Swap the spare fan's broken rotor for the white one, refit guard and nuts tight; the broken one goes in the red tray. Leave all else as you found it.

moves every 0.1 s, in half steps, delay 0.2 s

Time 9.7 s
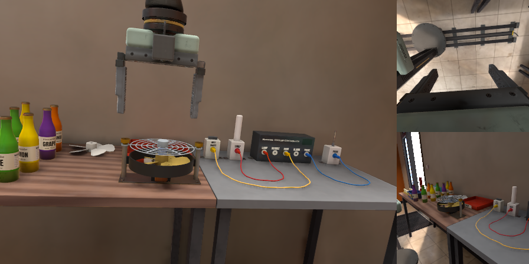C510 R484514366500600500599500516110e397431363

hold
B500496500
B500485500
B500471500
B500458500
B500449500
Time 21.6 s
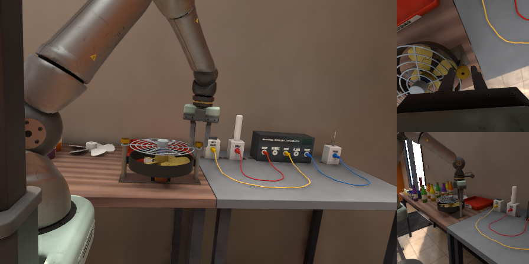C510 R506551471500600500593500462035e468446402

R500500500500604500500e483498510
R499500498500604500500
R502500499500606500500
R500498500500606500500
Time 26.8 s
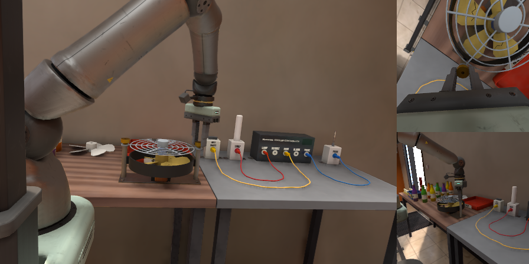C510 R506550471500600500421500561025e491457389

R500500500500568500500
R500502500501594502500
R500500500500604500500
R500500500498606501500
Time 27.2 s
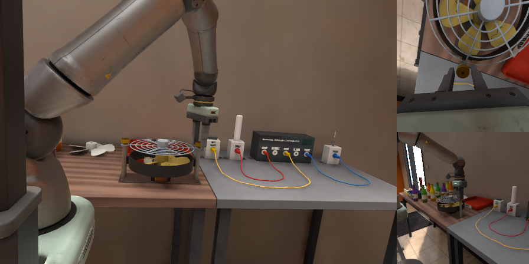C510 R506551471500600501460499591035e486453391

R498500501500608500500
R500500500500608500500e474486515
R499498498500608500500
R500500500500608500500
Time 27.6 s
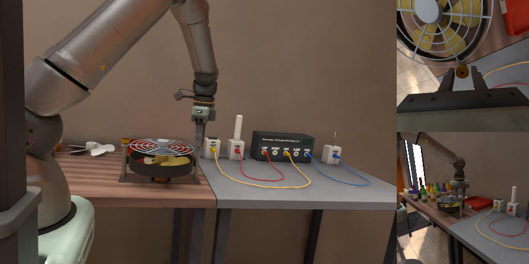C510 R506551471500600500540500592035e479450395

R498500501500608500500
R500500500498606501500
R500500500498606501500e481494514
R500500500500608500500
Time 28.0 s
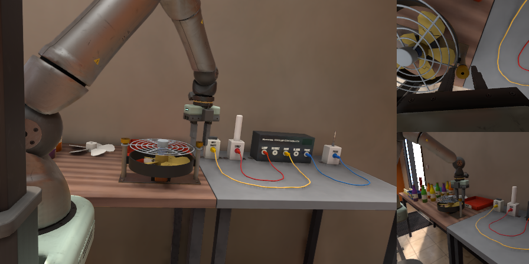C510 R506551471500600500591500541035e474448398

R500500500500608500500
R500500500500608500500
R500500500500608500500
R500500500500606500500
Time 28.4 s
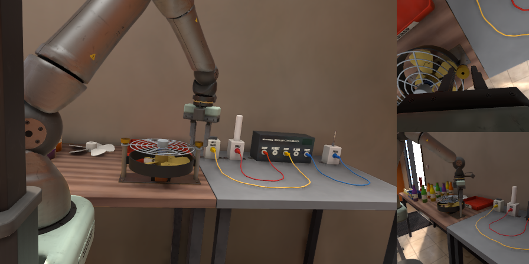C510 R506551471500600500587500451035e468446403

R500500500500606500500e484498512
R500500500500608500500
R500500500498608501500
R498500501498606501500
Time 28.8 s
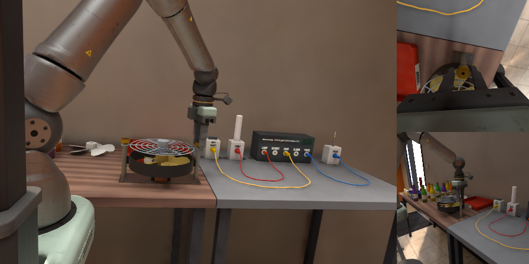C510 R506551471500600500522500402035e463445406

R500500500500606500500
R500500500500608500500
R500500500500608500500
R500500500500608500500e483500510
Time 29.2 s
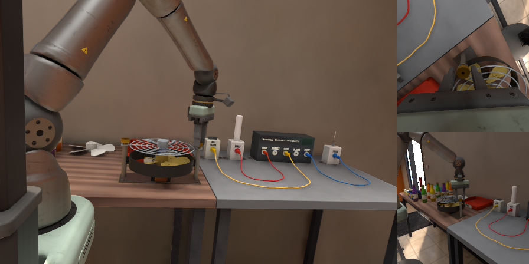C510 R506551471499600500443500418035e458445410

R500500500500608500500
R502500499500606500500
R500500500500606500500
R500500500500604500500
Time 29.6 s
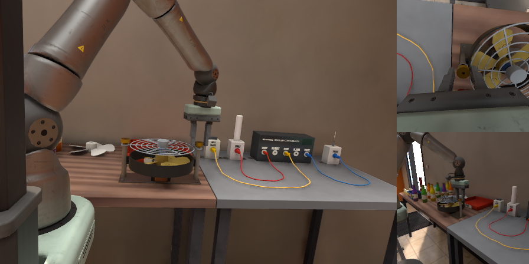C510 R506551471499600500401500487035e454445413

R500500500497592500500
R500500500497570500465e489502508
R500500500500524500500
R500500500500478500500
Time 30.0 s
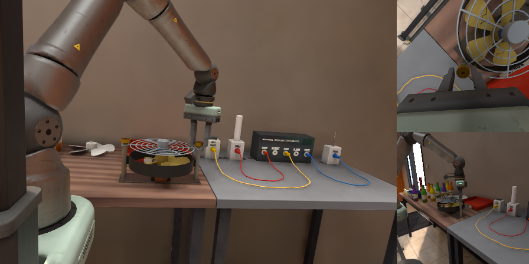C510 R506550471500600500415500553026e450446416

R500500500500434500500
R500500500500404500500
R500500500500394500500
R500500500501392502500
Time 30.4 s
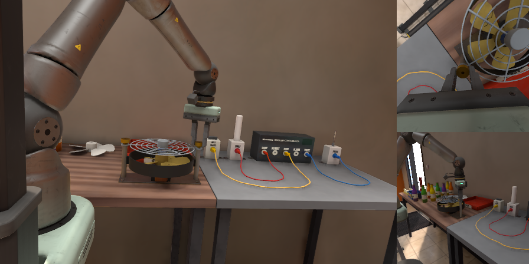C510 R506550471500600500401500513026e452446414

R500500500501392502500
R502498499500394500500
R502498499500394500500e524498479
R502498499500392500500
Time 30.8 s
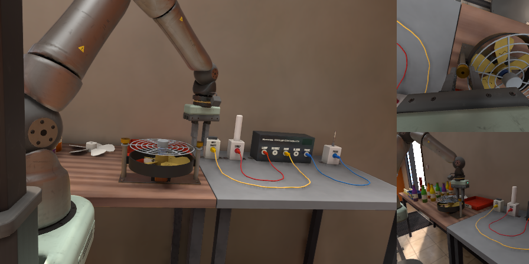C510 R506550471500600500424500435026e457445411

R503498500500392500500
R500498500500392500500
R501498502500392500500
R501498502500394500500
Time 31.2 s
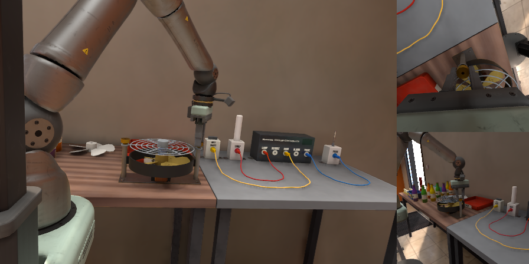C510 R506550471500600500497500400025e461445407

R501498502500392500500
R501498502500392500500e526502481
R501498502500392500500
R500498500500392500500
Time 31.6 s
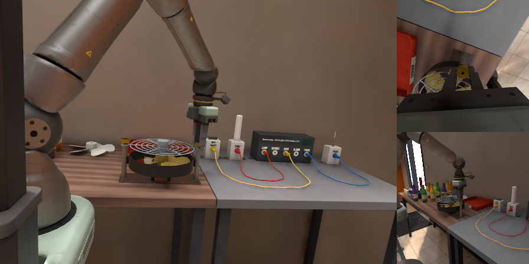C510 R506550471500600500572500431025e466446404

R501496502500392500500
R501496502500392500500
R501496502500394500500
R501496502500392500500e529508478
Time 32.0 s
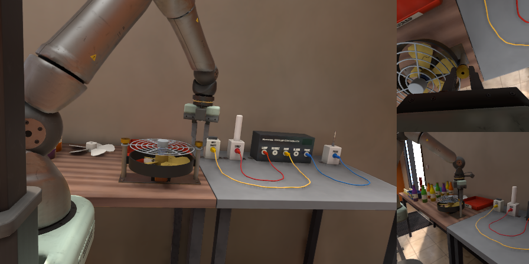C510 R506550471500600500600500507025e471447400

R501496502500392500500
R501496502500392500500
R501496502500394500500
R501496502500394500500
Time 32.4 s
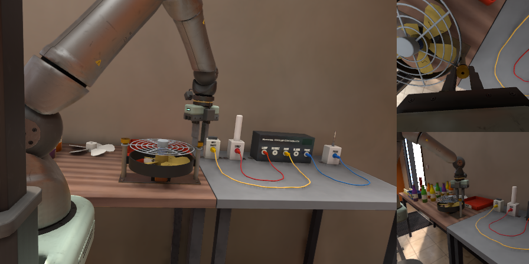C510 R506550471500600500562500578025e477449396

R501496502500392500500
R501496502500392500500e534518479
R501496502500392500500
R501496502500394500500
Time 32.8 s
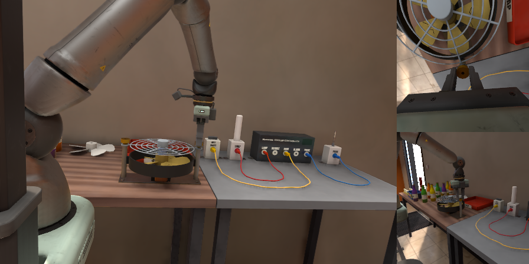C510 R506550471500600500484500599025e484452393

R501494502500408500500
R501494502500428500500
R501494502500460500500
hold
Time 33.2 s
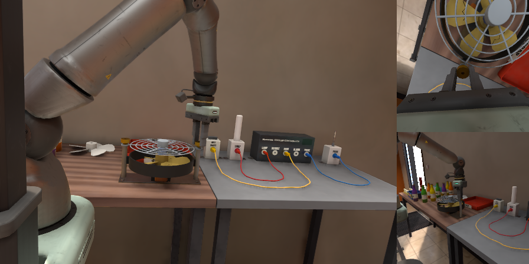C510 R506550471500600500428500570025e489455390

R501494502500498500500
hold
hold
R501494502500518500510
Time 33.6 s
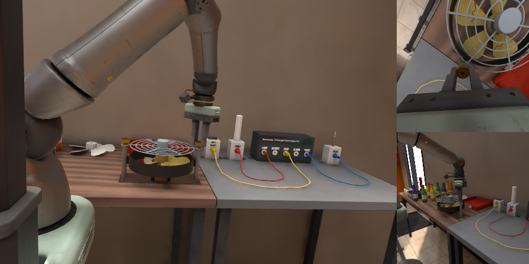C510 R506550471500600500420500560025e490456389

R501494502500540500500
R501496502500570500500
R500502500500596500500e475486514
R497502500500606500500
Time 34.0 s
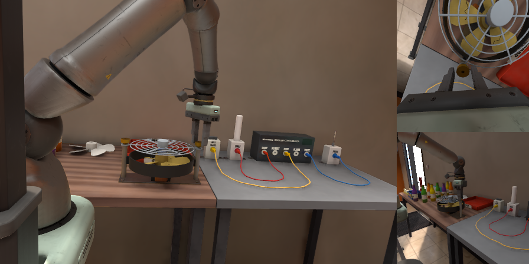C510 R506549471500600500435500576035e489455390

R499500498500606500500
R500500500498606501500
R500500500500608500500
R500500500500608500500
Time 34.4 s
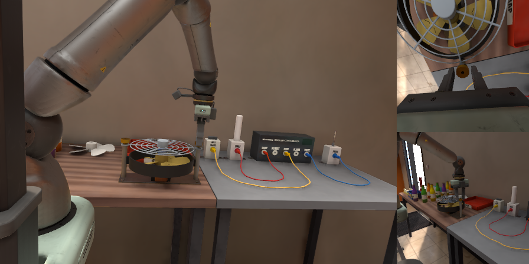C510 R506550471500600500520500598035e481450394

R499500498500608500500
R501500502500608500500e479492516
R498500501500606500500
R500500500498606501500
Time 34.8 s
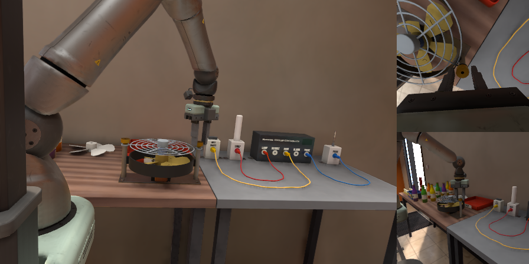C510 R506550471500600500587500550035e474447398

R500500500498608501500
R500500500500608500500
R500500500500606500500
R500500500500608500500e481496512
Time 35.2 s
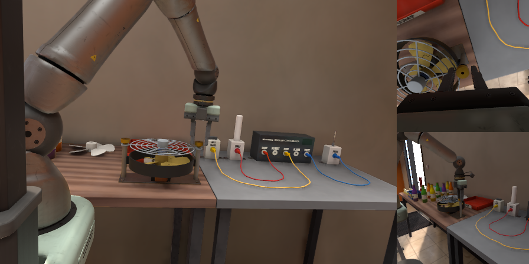C510 R506550471500600500595500470035e469446402

R500500500500608500500
R499500498500608500500
R500500500500606500500
R500500500500606500500
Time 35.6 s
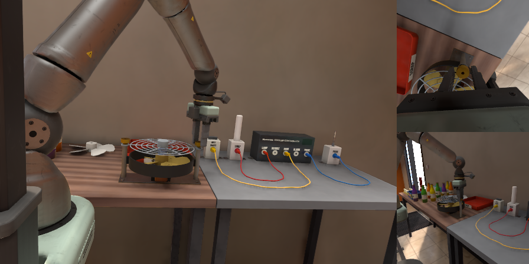C510 R506550471500600500542500409035e464445405

R500502500500608500500
R500502500498608501500e485500514
R500500500498606501500
R500500500500608500500
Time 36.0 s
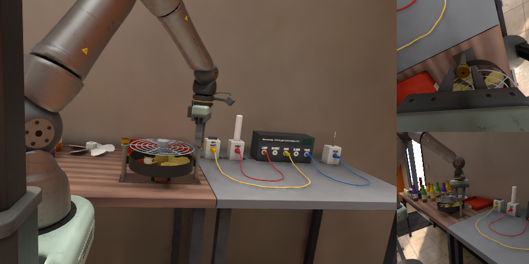C510 R506550471500600500461500408035e460445409

R498500501500608500500
R500500500500608500500
R500502500500608500500
R500502500500606500500e484504512
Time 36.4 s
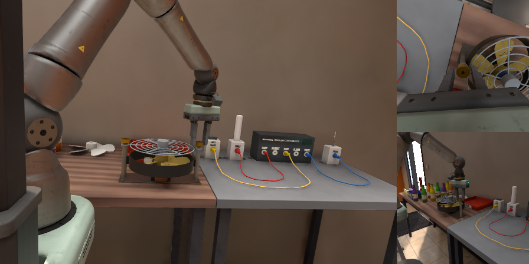C510 R506550471499600500406500467035e455445412

R502500499499604498500
R500498500499592498500
R498500501500568500465
R502500499500524500500
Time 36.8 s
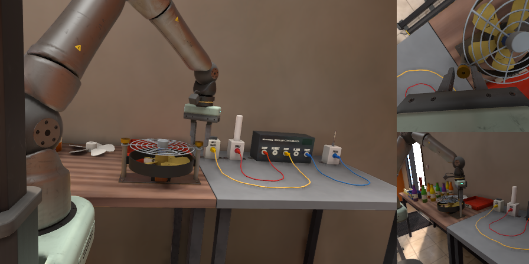C510 R506550471500600500407500536035e452446415

R500500500500478500500
R500500500500434500500
R500500500500404500500
R500500500500394500500
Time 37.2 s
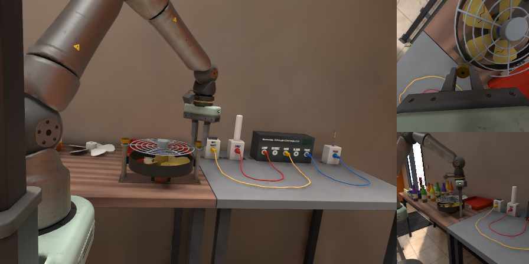C510 R506550471500600500405500532026e451446415

R500500500500394500500e526496481
R500500500500392500500
R500500500500392500500
R502498499500392500500
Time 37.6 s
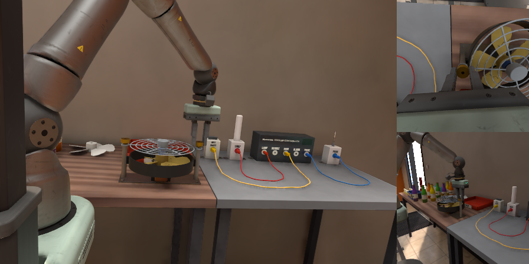C510 R506550471500600500408500462026e455445412

R502498499500392500500
R503498500500394500500
R501498502500392500500e524500482
R501498502500392500500
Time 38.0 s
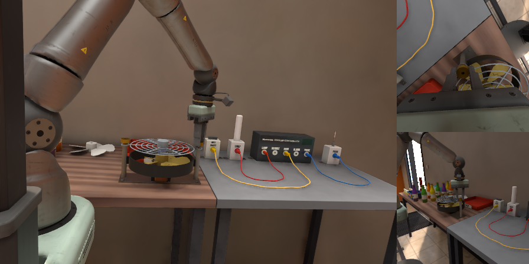C510 R506550471500600500476500403025e460445408

R501498502500392500500
R501498502500392500500
R501498502500394500500
R501498502500394500500
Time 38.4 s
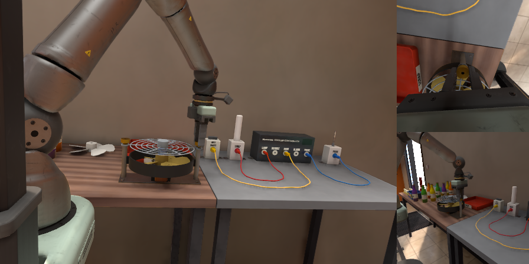C510 R506550471500600500556500417025e465445405

R501498502500392500500e527504480
R501498502500392500500
R501496502500392500500
R501496502500392500500
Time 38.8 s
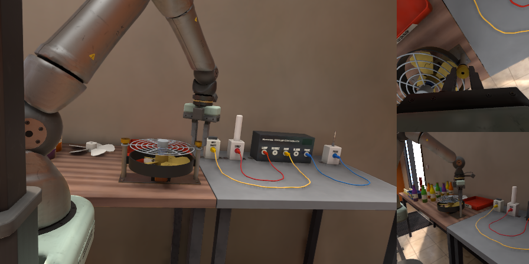C510 R506550471500600500599500486025e470446401

R501496502500392500500
R501496502500392500500
R501496502500394500500e530512480
R501496502500392500500
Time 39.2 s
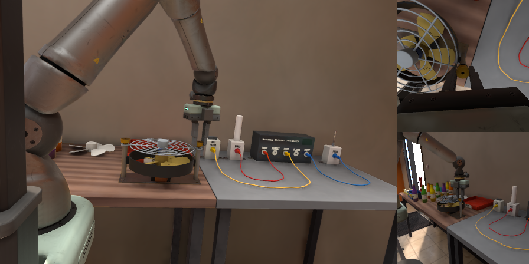C510 R506550471500600500583500555025e474447398

R501496502500392500500
R501496502500392500500
R501496502500392500500
R501496502500392500500
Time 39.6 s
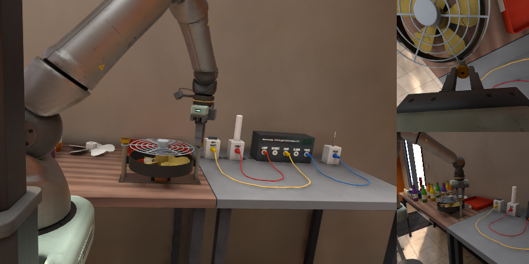C510 R506550471500600500505500600025e482451394

R500496500500396500500e536520481
R500500500500410500500
R500500500501428502500
R500500500500458500500
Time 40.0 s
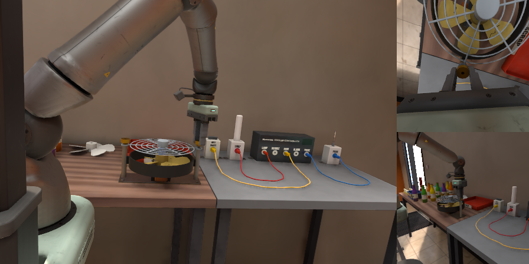C510 R506549471500600500433500575025e489455390

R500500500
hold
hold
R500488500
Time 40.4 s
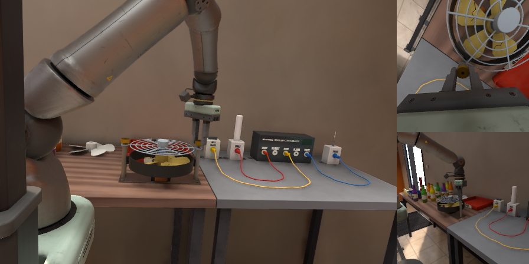C510 R506549471500600500421500561025e490456389

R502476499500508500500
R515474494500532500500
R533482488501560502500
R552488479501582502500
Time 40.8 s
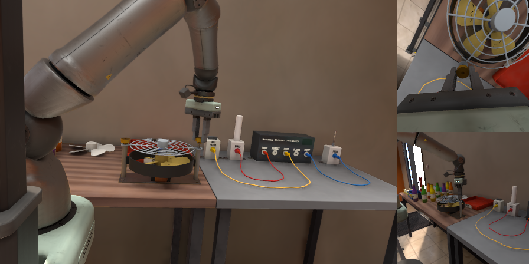C510 R507545470500600500428500569026e488454388

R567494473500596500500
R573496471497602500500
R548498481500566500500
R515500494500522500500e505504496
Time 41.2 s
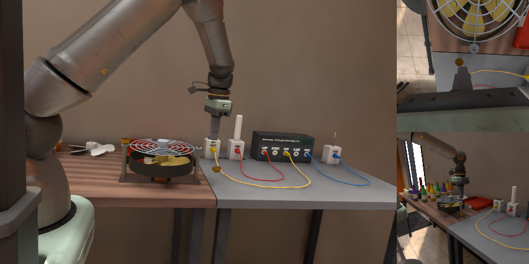C510 R521544465500600500491500600000e486452388

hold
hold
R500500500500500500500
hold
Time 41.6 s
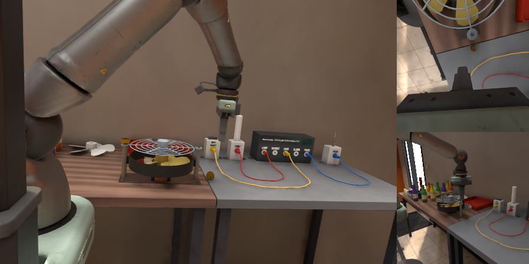C510 R523544464500600500501500600000e487453388

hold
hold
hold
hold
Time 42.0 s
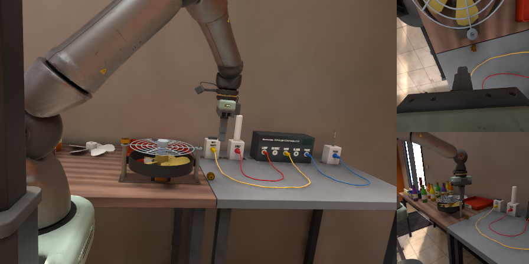C510 R523544464499600500501500600000e487453388

R500504507500512493540
R500510517499524486500
R500516527497536480500
R504522532494548475500
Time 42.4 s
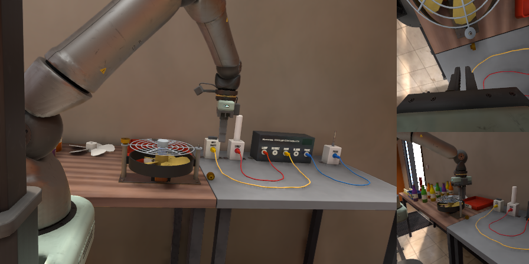C510 R523545466505600500510500600039e485452390

R501524534490552470500
R499524536488552471500
R500526533485554474500
R500530530484554475500
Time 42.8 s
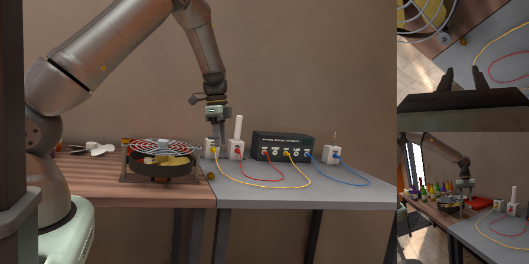C510 R523550473523597487547500588040e479454405

R496530528479552476500
R496532525476552478500
R492538523476554481500e502592586
R490542517475554484500
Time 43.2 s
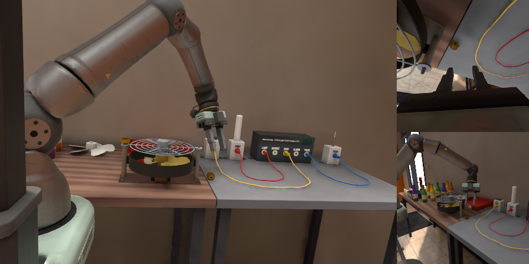C510 R523557480529588462579501562040e476467425

R487548510473554488500
R482552503476550491500
R482546493481538494500
R484536489485526496500
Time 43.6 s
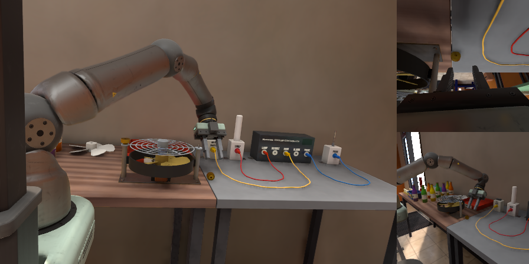C510 R520566482519576438596501529040e477486438

R490520493493514498500
hold
hold
hold
